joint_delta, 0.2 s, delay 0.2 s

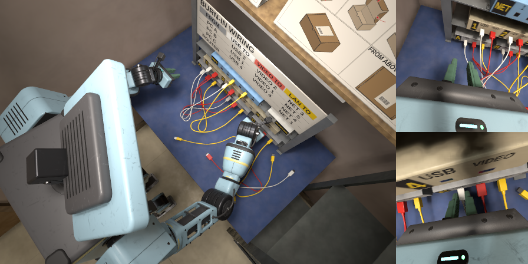R joints 59 12 -42 62 22 -68 31, 659 -175 56, 50 -1 -87, -1 -100 0, 15. L joints 32 28 -22 122 14 -87 32, 513 243 185, 72 0 -70, -1 -100 -1, 24. Torso joints 501. Base. Camera 222 -250 1166, 19 21 -96, 76 -65 0

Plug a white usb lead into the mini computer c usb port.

R508495501480500509495485 L501499500498500500500500 B500500500
